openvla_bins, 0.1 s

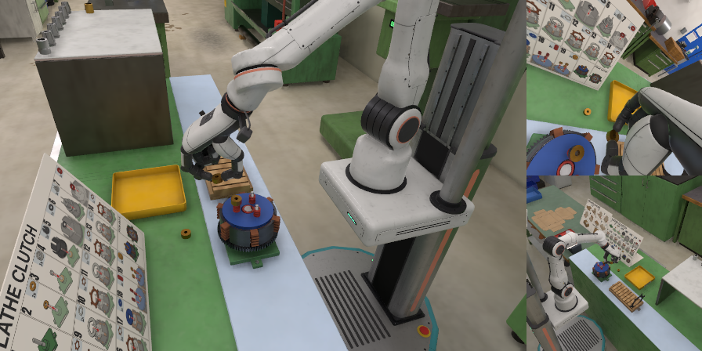R -106 9 858, 15 70 70, -98 1 20, 9, tips 24 44 155, 25 86 156, 9 64 89, -14 60 80, -31 59 72. Base. Camera 1498, 4 -81 -59

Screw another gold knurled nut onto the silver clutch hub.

143 128 125 129 134 142 0 128 128 128 128 128 128 128 128 128 128 128 128 128 128 128 128 128 128
